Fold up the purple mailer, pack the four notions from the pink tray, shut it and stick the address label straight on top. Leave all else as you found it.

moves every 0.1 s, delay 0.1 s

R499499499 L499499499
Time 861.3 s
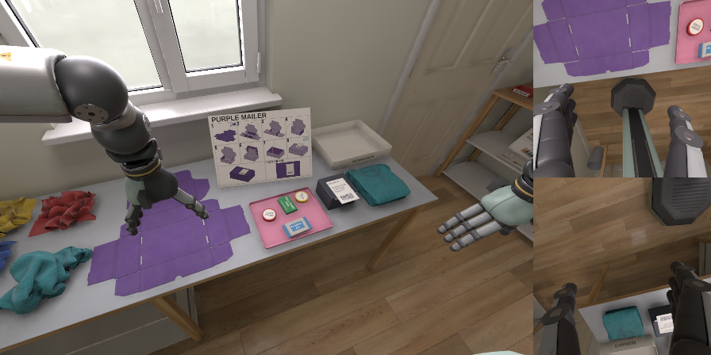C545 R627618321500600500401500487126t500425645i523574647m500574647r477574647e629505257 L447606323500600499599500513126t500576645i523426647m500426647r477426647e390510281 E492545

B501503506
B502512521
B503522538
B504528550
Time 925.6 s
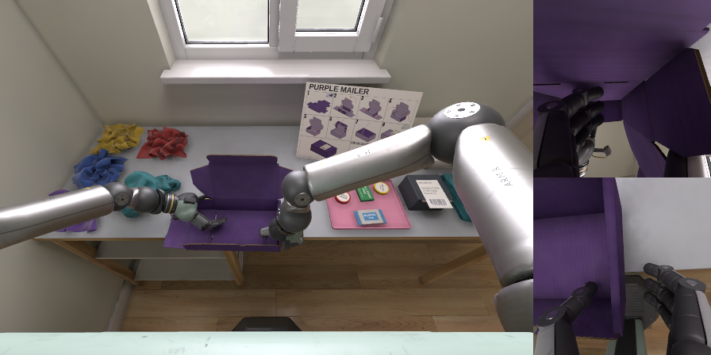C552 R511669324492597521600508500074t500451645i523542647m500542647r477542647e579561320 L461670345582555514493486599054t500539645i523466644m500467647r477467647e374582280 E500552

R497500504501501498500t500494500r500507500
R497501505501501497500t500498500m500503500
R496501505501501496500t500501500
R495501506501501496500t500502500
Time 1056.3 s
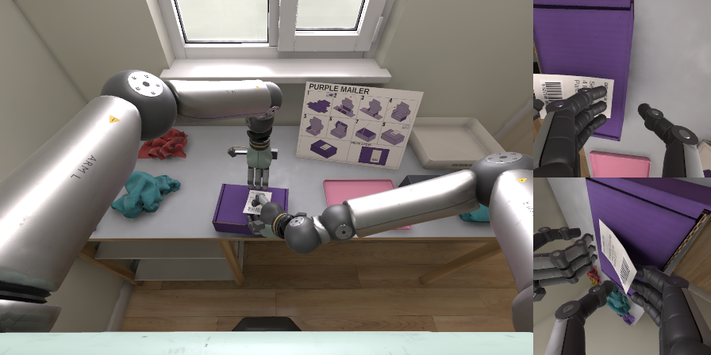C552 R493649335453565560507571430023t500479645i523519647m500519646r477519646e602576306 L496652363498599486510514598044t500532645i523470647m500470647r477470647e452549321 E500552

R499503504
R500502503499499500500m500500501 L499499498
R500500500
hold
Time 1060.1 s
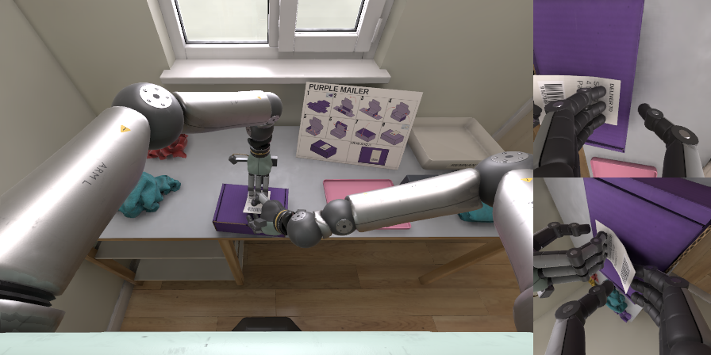C552 R493650337451565558510570430023t500479645i523519647m500519647r477519646e603576307 L496659362498599483510517598044t500532645i523469647m500470647r477469647e456554321 E500552

R499500496
R499500494
R499500493
R499500495
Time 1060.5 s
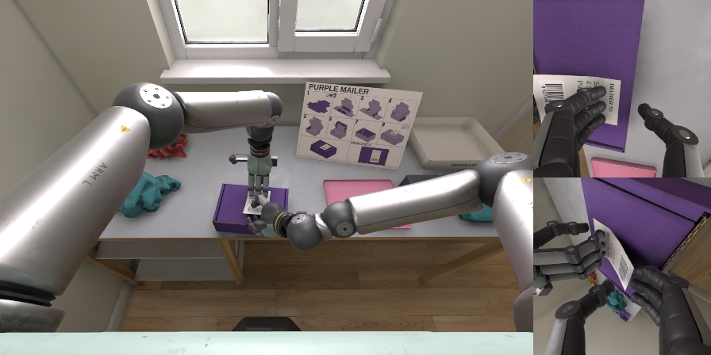C552 R492650334451565558510570430023t500479645i523519647m500519647r477519646e603577306 L496659362498599483510517598044t500532645i523469647m500470647r477469647e456554321 E500552

R499500498
hold
R499500500 Li500502500
hold
R499498496t500497500i500503500m500503500r500503500 Lm500500501
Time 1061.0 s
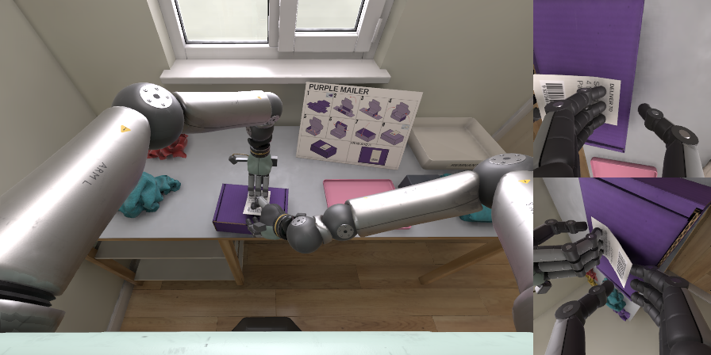C552 R492650334451565558510570430023t500479645i523519647m500519647r477519646e603577306 L496659362498599483510517598044t500532645i523469647m500470647r477469647e456554321 E500552

R498496488t500493500i500507500m500507500r500507500e500499501
R503494482500500498500t500490500i500510500m500510500r500510500e501498500
R510491482500500495500t500488500i500512500m500511500r500512500e504495499 Lr500503501
R519490483501499492500t500488500i500512500m500512500r500512500e508490498 L499513498504500500500
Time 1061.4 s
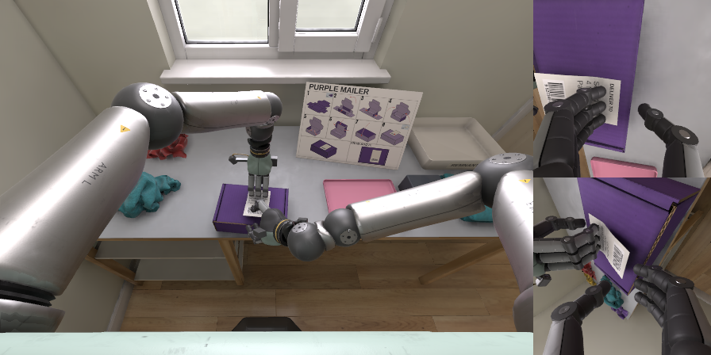C552 R495647326454567558514570430043t500469645i523530647m500530647r477530647e604576306 L496659362499599483510517598044t500532645i523469647m500470647r477469647e455554321 E500552

R527490486502499488500t500487500i500512500m500512500r500512500e508487500 L499510498506500500500
R531489487502499486500t500487500i500512500m500512500r500512500e501482506 L499506498507500500500
R537488491501499487500t500488500i500511500m500511500r500511500e504483503 L500501498508500500500
R545487494501499488500r500507500e511481496 L500495498510500499500r500502500
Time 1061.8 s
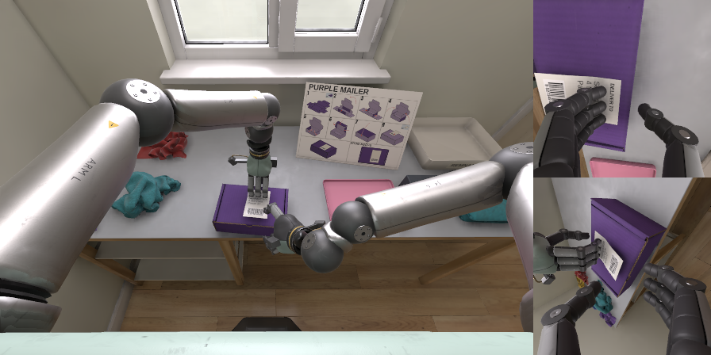C552 R508643321464573559527568432067t500458645i523542647m500542647r477542647e607569306 L496658362499599489510511599044t500532645i523470647m500470647r477469647e450552322 E500552

R551487499499500490500e530480483 L500491494512499499500
R549487504498500493500 L500488489512499499500i500499500
R529490501498499498500e540505460 L500489489509500499500m500500499r500499500
R505494498499498501500e521537467 L499495492504500500500r500498500
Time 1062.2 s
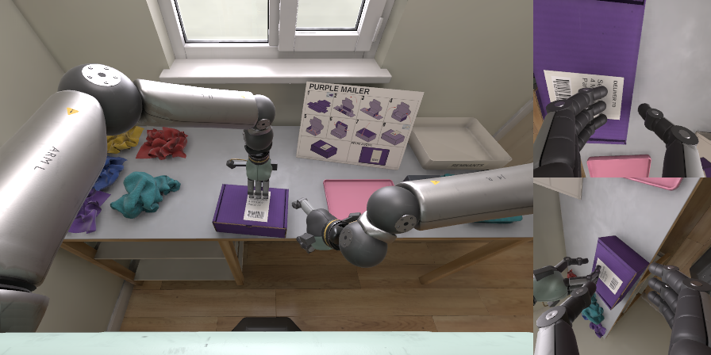C552 R527637321470577557534564431075t500453645i523545647m500545647r477545647e623565293 L496654358500600505510495599044t500532645i523470647m500470647r477471647e439547322 E500552

R503498501499499500500e511549468 L498499496502500500500i500499500
R510499504500501498500e508548467 L498500498502500500500
R506497503501500499500e500546470 L499500496502500499500
R502495501e492548473 L499499495
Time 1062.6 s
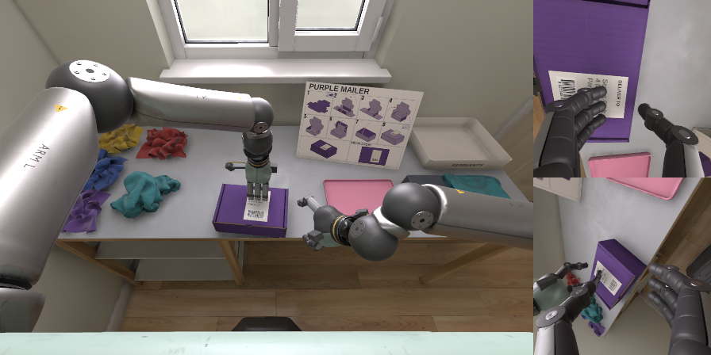C552 R530636322470578556536563431075t500453645i523545647m500545647r477545647e626585279 L496654357501600508510492599044t500532645i523470647m500470647r477470647e437546321 E500552

R506497501500501500500e488547472 L499498495502500500500
R512499501500502499500e490538471 L498498495502500500500
R511499501500502499500e494523479 L498499495502500500500
R507498501e497512488 L499500496
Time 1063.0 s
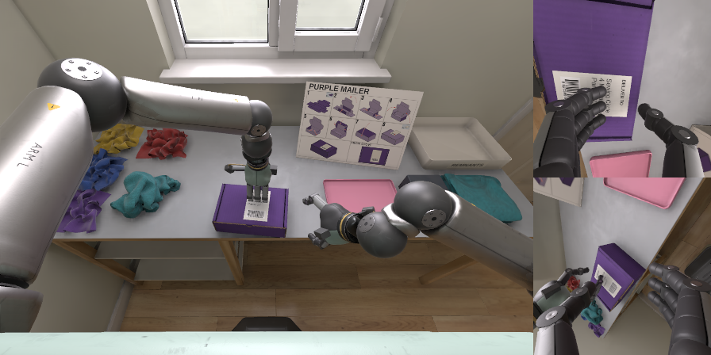C552 R535636323472578555535562430075t500453645i523545647m500545647r477545647e623601268 L496653356501599511510489599044t500532645i523470647m500470647r477470647e435546321 E500552

R505498502e498508492 L499500496502500500500
R505498501e499505493 L498499496
R505498501500500499500e501501495 L499498495502500499500
R506498501e502500495 L499499495
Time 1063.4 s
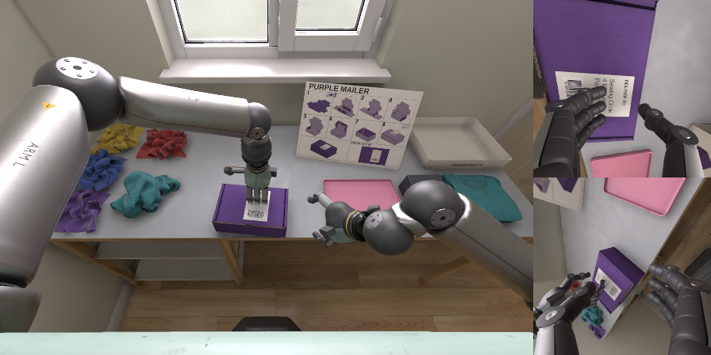C552 R538636323472579555535562430075t500453645i523545647m500545647r477545647e623603265 L495653354501599513510487599044t500532645i523470647m500470647r477470647e434546321 E500552

R506498500e503499494 L499500495502500500500
R503498499e501500497 L498503495502500500500
R500498500500500500500 L498507494502500500500
L498510496
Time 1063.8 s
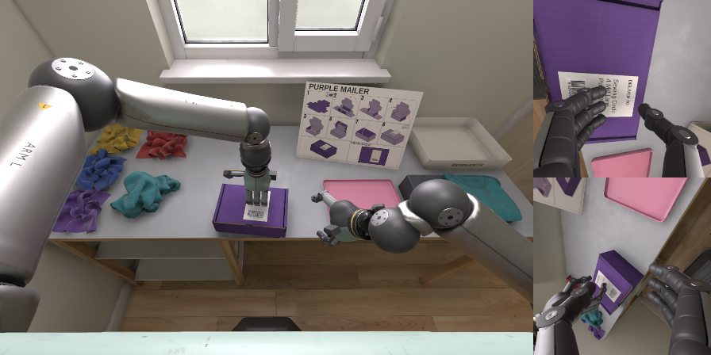C552 R539635324472579555535562430075t500453645i523545647m500545647r477545647e624602263 L495655352501599516510484598044t500532645i523470647m500470647r477470647e433546321 E500552

L499511499501500500500
L500506499
hold
L500505500
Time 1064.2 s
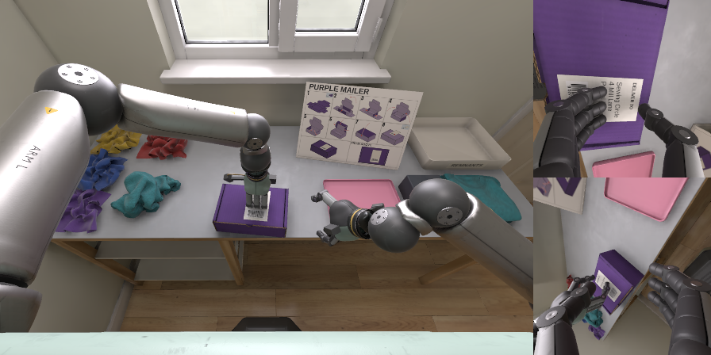C552 R539635324473579555535562430075t500453645i523545647m500545647r477545647e624602264 L495656353501599516510484598044t500532645i523471646m500470646r477471646e433548322 E500552

hold
Li500498501r500498501
Lm500499501
hold
Lr500498501
Lm500498501
hold
L499507499i500498501r500498501
L499509499r500497501
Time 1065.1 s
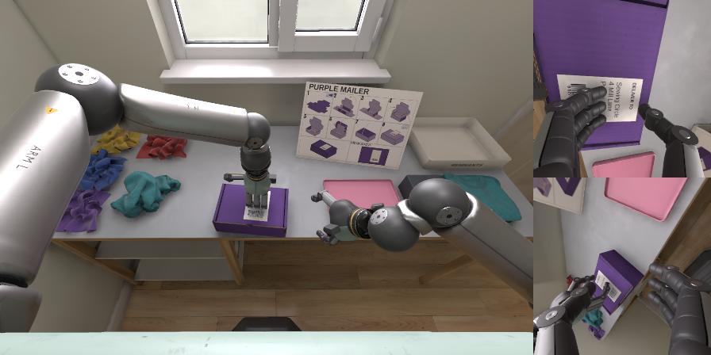C552 R539635324473579555535562430075t500453645i523545647m500545647r477545647e624603264 L495656353501599516510484598044t500532645i523470646m500470646r477470646e434548322 E500552

hold
L499508499i500497501
L499503499
L499498498
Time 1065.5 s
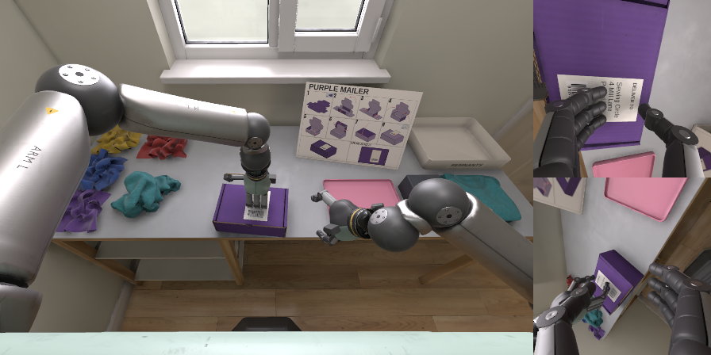C552 R539635324473579555535562430075t500453645i523545647m500545647r477545647e624603264 L495656353501599516510484598044t500532645i523470647m500470646r477470646e433548322 E500552

L499494495
L499491489
L498492481501499499500i500501500m500501500r500501500
L497498476
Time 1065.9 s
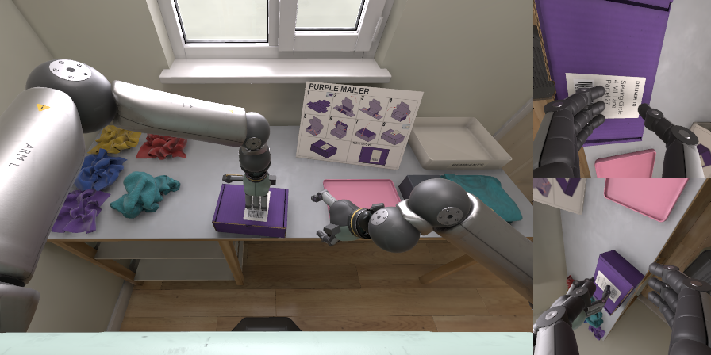C552 R539635324472579555535562430075t500453645i523545647m500545647r477545647e624602264 L495654347502599517509483598045t500532645i523468647m500469647r477468647e431546321 E500552

L497505482500500500500
L499510491i500501499e504505501
L500512496e505506501
L499511499e502506500
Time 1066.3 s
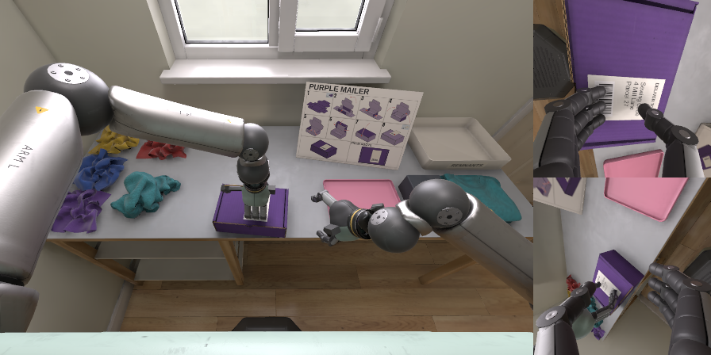C552 R539636324473579555535562430075t500453645i523545647m500545647r477545647e624603263 L495657343501599517509483598044t500532645i523470646m500470647r477470646e431548321 E500552

hold
L499509501m500498501
L499509501i500498501
Lm500497501
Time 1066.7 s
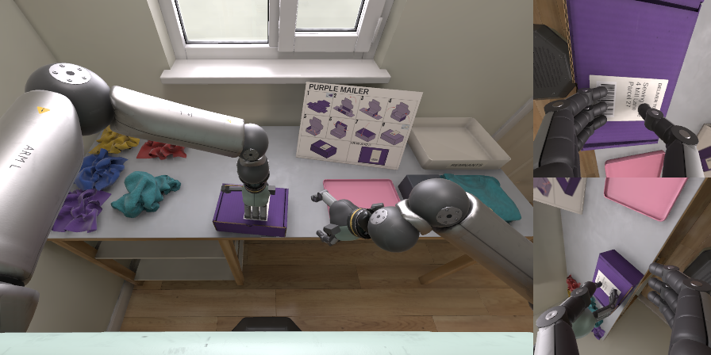C552 R539635324473579555535562430075t500453645i523545647m500545647r477545647e624603264 L495657343502599515509485598042t500532645i523471646m500472646r477471646e431548322 E500552

Li500497502
Lm500496502r500497502
L498505501t500502500i500495502m500494502r500495502
L498491501t500505500i500490502m500489502r500490502
L494477500t500509500i500485501m500484501r500485501
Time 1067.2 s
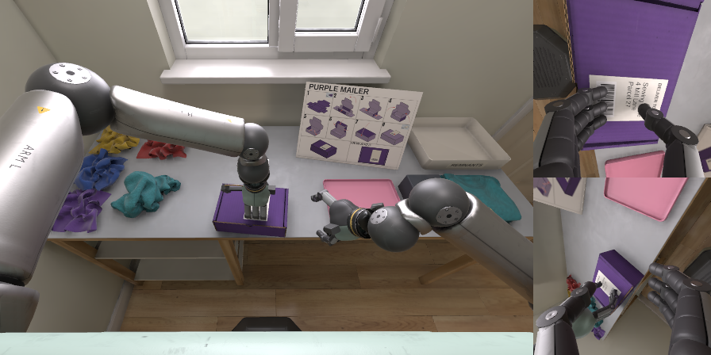C552 R539635324472579555535562430075t500453645i523545647m500545647r477545647e624603264 L494656343501599515509485598045t500532645i523469647m500470647r477470647e431547321 E500552

L483469499501500498500t500511500i500487500r500487500
L470473497500501496500t500512500i500491499m500491499r500491499
L458480497499501495500m500496499r500496499
L451484497499501494500
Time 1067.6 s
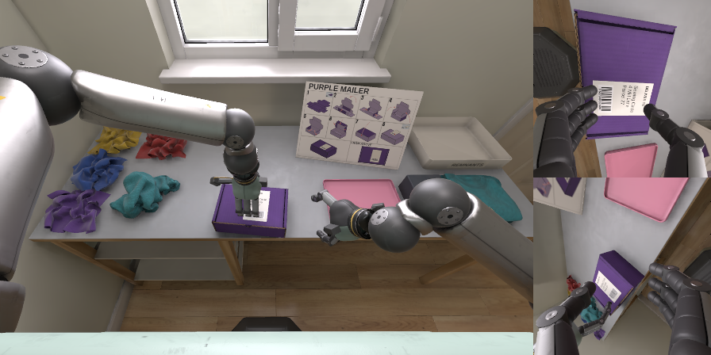C552 R539635324472579555535562430075t500453645i523545647m500545647r477545647e623602264 L485645343505599516509484598070t500543645i523455647m500455647r477455647e414540316 E500552

L448486498499501494500e443491473
L449487498498501495500
L449486498498501495500
L449486497498501494500
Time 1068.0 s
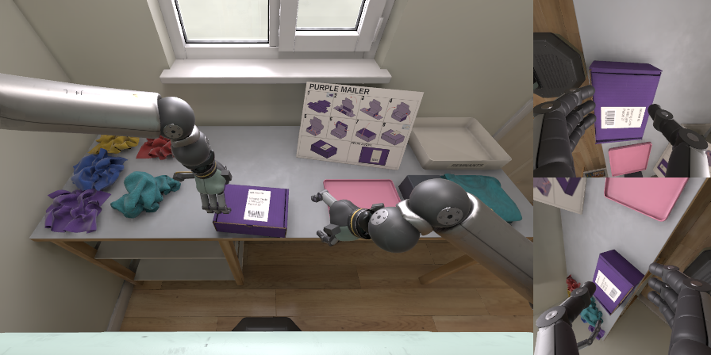C552 R540635324472579555535562430075t500453645i523545647m500545647r477545647e624602263 L460639342515598513509485598075t500547645i523454647m500454647r477455647e389537302 E500552

L449486498498500494500
L453488498499500495500
L474493498
R501500499 L492498498
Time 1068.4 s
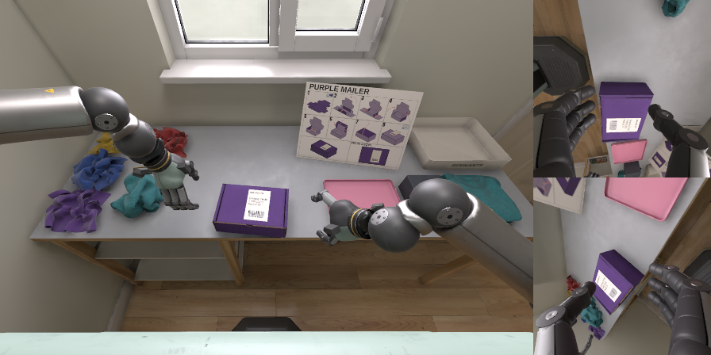C552 R540635324473579555535562430075t500453645i523545647m500545647r477545647e624602264 L443634342522597512509486599075t500547645i523454647m500454647r477455647e374538288 E500552

hold
hold
hold
L500499499
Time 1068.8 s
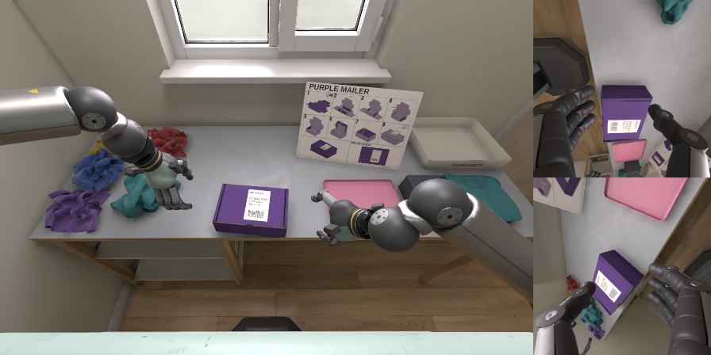C552 R540635324473579555535562430075t500453645i523545647m500545647r477545647e624602263 L442634342521597512509486599075t500547645i523454647m500454647r477455647e374538287 E500552

hold
hold
L501499500
hold
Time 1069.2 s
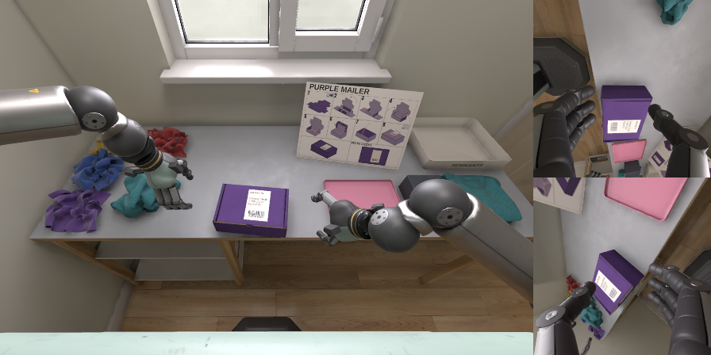C552 R540635324473579555535562430075t500453645i523545647m500545647r477545647e624602263 L443634342521597512509486599075t500547645i523454647m500454647r477455647e374538288 E500552

hold
hold
hold
hold
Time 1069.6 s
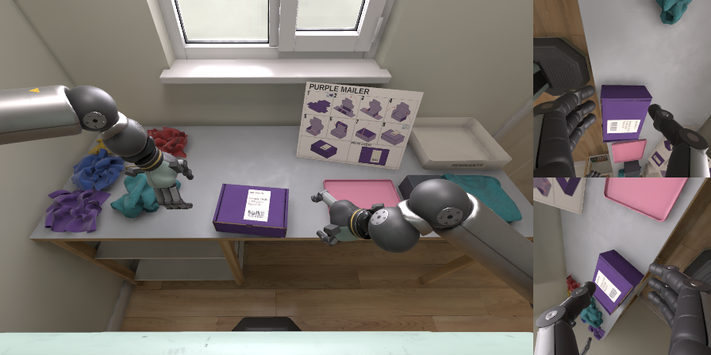C552 R540635324473579555535562430075t500453645i523545647m500545647r477545647e624602263 L443634342521597512509486599075t500547645i523454647m500454647r477455647e374538288 E500552

hold
hold
hold
hold
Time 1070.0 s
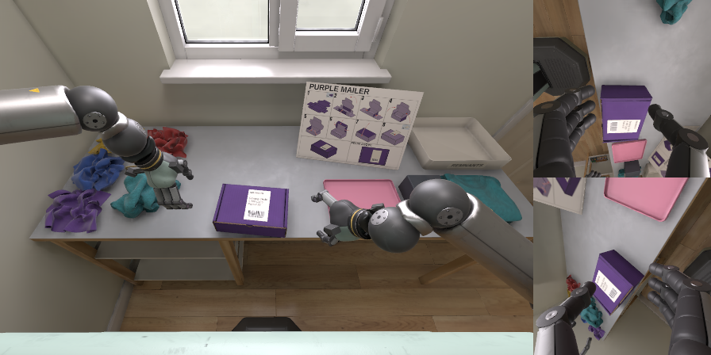C552 R540635324473579555535562430075t500453645i523545647m500545647r477545647e624602263 L443634342521597512509486599075t500547645i523454647m500454647r477455647e374538288 E500552

done
